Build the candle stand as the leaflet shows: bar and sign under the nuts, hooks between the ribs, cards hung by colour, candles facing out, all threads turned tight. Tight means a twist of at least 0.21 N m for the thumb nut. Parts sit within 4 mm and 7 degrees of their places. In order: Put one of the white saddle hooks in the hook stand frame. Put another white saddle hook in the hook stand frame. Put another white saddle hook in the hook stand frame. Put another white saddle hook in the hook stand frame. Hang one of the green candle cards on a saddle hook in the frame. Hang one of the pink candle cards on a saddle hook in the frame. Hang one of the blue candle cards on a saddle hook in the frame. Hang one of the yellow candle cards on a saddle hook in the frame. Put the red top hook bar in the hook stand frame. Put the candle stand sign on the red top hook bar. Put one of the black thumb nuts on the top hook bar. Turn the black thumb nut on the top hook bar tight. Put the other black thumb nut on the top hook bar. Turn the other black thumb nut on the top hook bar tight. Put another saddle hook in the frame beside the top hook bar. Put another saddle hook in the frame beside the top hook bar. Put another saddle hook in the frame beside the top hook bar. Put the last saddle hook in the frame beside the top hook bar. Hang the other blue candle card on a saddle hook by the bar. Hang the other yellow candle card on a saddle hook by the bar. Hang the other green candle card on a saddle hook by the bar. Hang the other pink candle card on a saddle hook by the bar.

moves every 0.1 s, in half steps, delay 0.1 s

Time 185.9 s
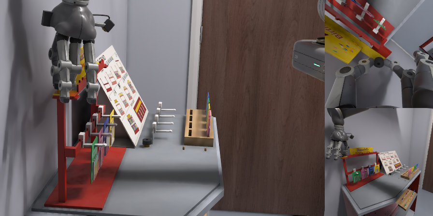C516 R447564524483599501552510415023t500476675i530601674m500522677r470602674e536479582

R498500500502490500500t500498500i500502499m500503500
R498500500506464500500t500497499i500500499m500503499e497508505
R500500500513432499500t500497500i500503498m500503500
R500500502515412500500i500505497r500503498
R500500500516408500500t500497500i500512492m500503500r500509494
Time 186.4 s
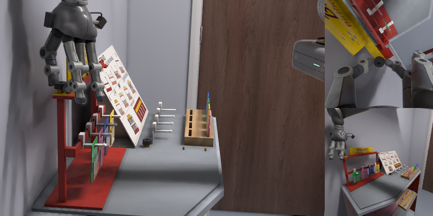C516 R446564524483599501580514441031t500472675i530602674m500526677r470604672e535480583

R502500500516410500500m500502500
R502500500515416498500t500498500i500508494r500510493e497508505
R500500500513430499500t500499501i500507495m500501501r500510493
R498500501506456500500t500499501i500514489m500501501r500510493
R500498500502480499500t500499501i500512490r500507494
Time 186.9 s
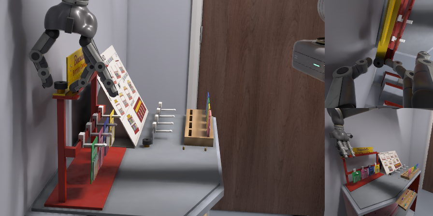C516 R447564524483598501597517515036t500469675i530611668m500529678r470618662e535481584

Rr500504496
Ri500508493r500504496
Ri500509492r500503497
hold
Rt500505500i500503497m500495500r500505496
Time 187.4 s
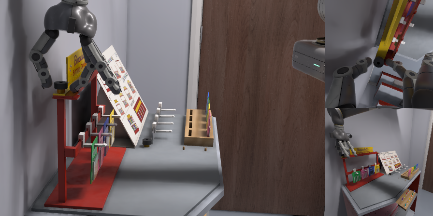C516 R447564524483599501597516519038t500468676i530622659m500529678r470620661e535481584

hold
Rt500505500m500495500
Rt500505500m500495500
Rt500501500m500499500
Rt500506498i500503498m500490497r500501499
Rt500513495i500499501m500479492r500497502
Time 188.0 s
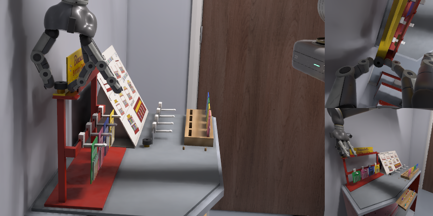C516 R447564524483599501597516519028t500473676i530621660m500525679r470623659e535481584

Rt500520492i500495504m500469486r500493506
R500500500500504502500i500492506r500491507
R500498500498516501500t500520492i500492506r500493505
R500498500494534500500t500520493i500492506r500494504
R500498500491550502500i500492505r500494504
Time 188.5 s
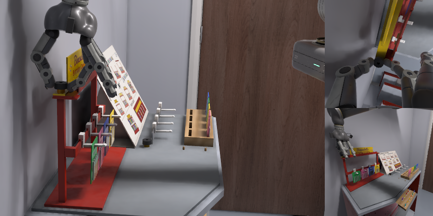C516 R447564524483599501598516510024t500475675i530614666m500522677r470612668e535481584

R500498502489562501500i500492505m500471488r500493504
R500498500487568501500t500518493i500493504r500494504e500500500
R500498498489566501500i500493504r500495503
R500500500491558502500i500493504r500495502
R500500500491548502500r500498501
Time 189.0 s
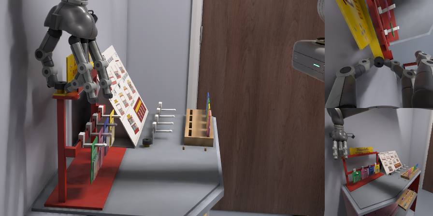C516 R447564523484599501587515453023t500476675i530603673m500522677r470604673e535481583

R500498500493534502500i500496502r500497501
R500500502498520501500r500496502
hold
hold
Ri500498500r500497501
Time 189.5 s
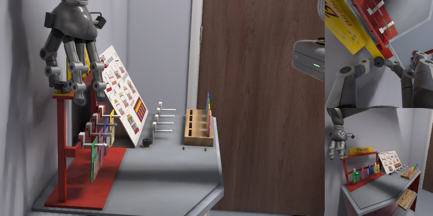C516 R447564523483599501575514436023t500476675i530598675m500522677r470597675e535480582

hold
Rt500511496i500499500m500482494r500499500
Rt500502499i500502500m500497499r500502499
Rt500499500m500501500
Rt500498500i500501500m500502500
Rt500497500m500503500r500501500
Rt500493500i500505497m500505500r500505498
Rt500492500i500515491m500508500r500515492
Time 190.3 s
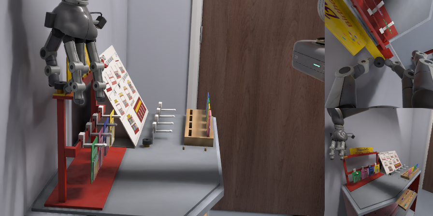C516 R447564524483599502575514435029t500473676i530598675m500525678r470597675e535480582

Ri500516490r500516490
Ri500516489r500519487
Ri500514490m500501500r500514489
Ri500511492r500510492
Rr500504496
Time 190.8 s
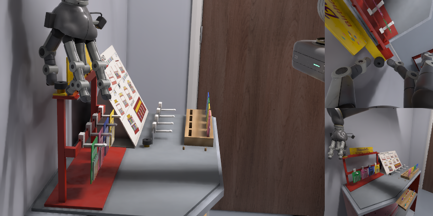C516 R446564524483599502574514435044t500466676i530617663m500533678r470620661e535480582

Rr500504496
Ri500502498r500503497
Rr500503497
R500492500
R502474500
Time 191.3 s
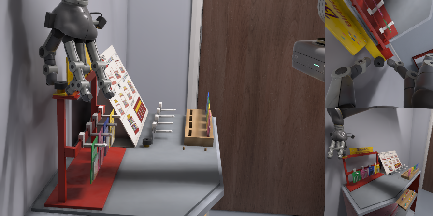C516 R446564524483599502575514435044t500465676i530622659m500533678r470621660e535480582

R504458499
R515446500r500503497e513474507
R527442499e517464515
R542440498e524452518
R557450496r500503497
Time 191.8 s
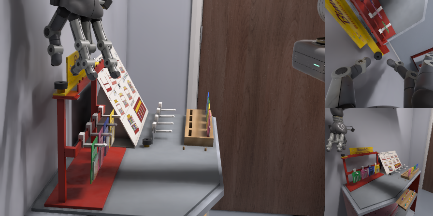C516 R450553523483598501575514435044t500465676i530622659m500533678r470619662e538474584

R569468495
R577484499r500503497
R579496505499502498500r500507494
R574506519499504496500r500507494
R558520539500508494500e524476545
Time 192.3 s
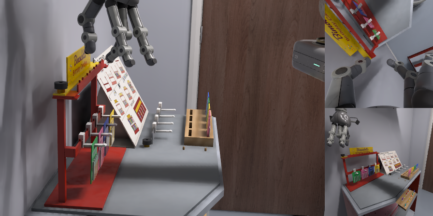C516 R471545523483598501574514434044t500465676i530623659m500533678r470620661e548458592

R541532560498512491500e516490551
R524542578498514491500e511496554
R514548590499516489500
R514554598499518489500
R513558604499518489500
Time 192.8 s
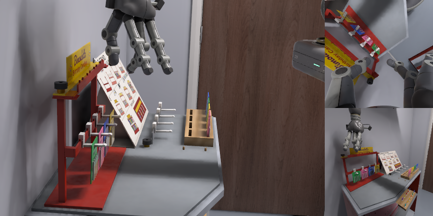C516 R479554540489599502567509426044t500465676i530623659m500533678r470625657e553455606

R515556605499518489500
R515556603501518488500e505516555
R515556603501518488500e503520554
R515558603500520490500e506520551
R515556605502520490500e505520547
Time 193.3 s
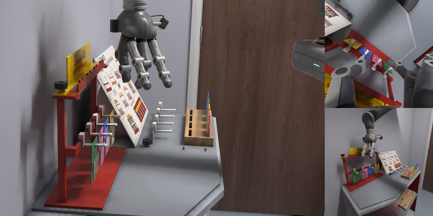C516 R484572572501600502552502414044t500465676i530623659m500533678r470625657e555458621

R515556605502518490500
R515556603502518490500
R515558603502520490500
R515556603502520490500
R515556603502518490500e500536541
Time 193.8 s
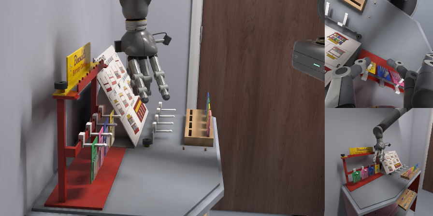C516 R489588601510599503535499406044t500465676i530623659m500533678r470625657e556464634

R515556603504518491500e499538539
R515554597504516491500e498538534
R513546582504514493500
R509546562503512495500
R505552538503508497500
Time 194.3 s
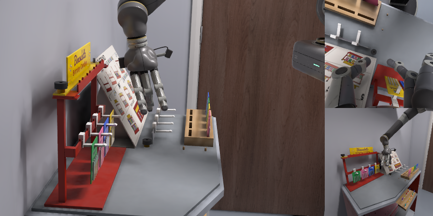C516 R492601625519598503521499402044t500465676i530623659m500533678r470625657e556474644

R503564521
R502578509
R500578500502500500500e476554504
R500564498
R499542498
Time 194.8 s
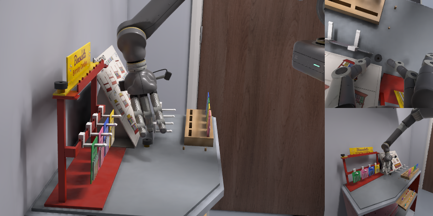C516 R493622631521598504517500401044t500465676i530623659m500533678r470625657e551487647

R500518500
hold
hold
hold
hold
R500508500
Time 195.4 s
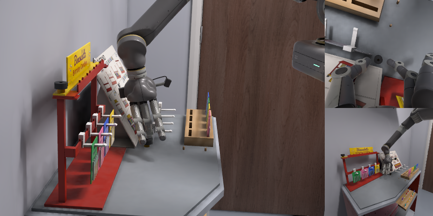C516 R493625631521598504517500401044t500465676i530623659m500533678r470625657e549491647

R500520500
R498528501
R498530501
R500526500
R500522500
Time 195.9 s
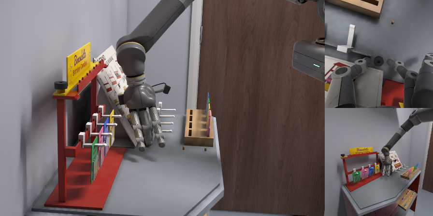C516 R493632631521598504517500401044t500465676i530623659m500533678r470625657e548495646

hold
R500504500
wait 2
Rt500504500i500502498m500496500
hold
Rt500504500m500496500
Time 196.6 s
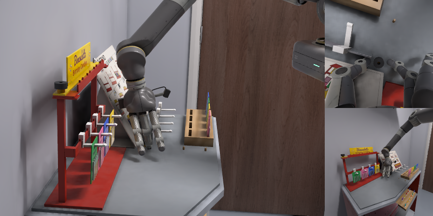C516 R493634631521598504517500401043t500466676i530623659m500532678r470625657e547497646

Rt500504500m500496500
Rt500504500m500496500
Rt500504500m500496500
Rt500504500m500496500
Rt500504500m500496500
